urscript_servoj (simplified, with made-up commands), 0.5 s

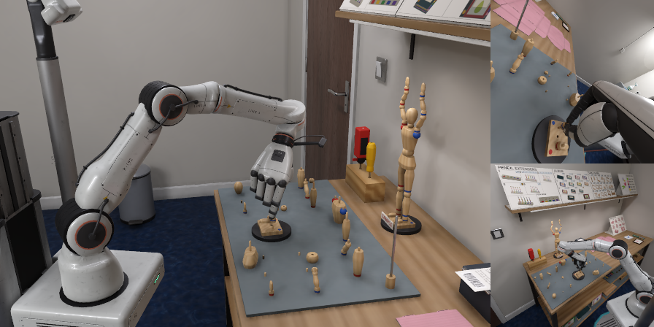R joints -42 35 75 -71 136 84, 493 280 89, -19 -3 -98, -10 -99 5, 0, tips 22 53 176, 23 76 178, 9 64 90, -14 61 80, -31 59 73. Torso joints 383. Camera 626 -925 697, -16 92 -35, 99 16 -3
servoj([-0.7298, 0.6030, 1.3035, -1.2420, 2.3768, 1.4575])
rq_move(255)
set_thumb([0.022, 0.053, 0.176])
set_index([0.023, 0.076, 0.178])
set_middle([0.009, 0.064, 0.090])
set_ring([-0.014, 0.061, 0.080])
set_little([-0.031, 0.059, 0.073])
set_torso([0.383])

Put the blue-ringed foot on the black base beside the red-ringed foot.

servoj([-0.7287, 0.6095, 1.3081, -1.2278, 2.3608, 1.4737])
set_thumb([0.023, 0.060, 0.174])
set_index([0.024, 0.071, 0.176])
set_ring([-0.015, 0.061, 0.080])
set_little([-0.030, 0.059, 0.073])
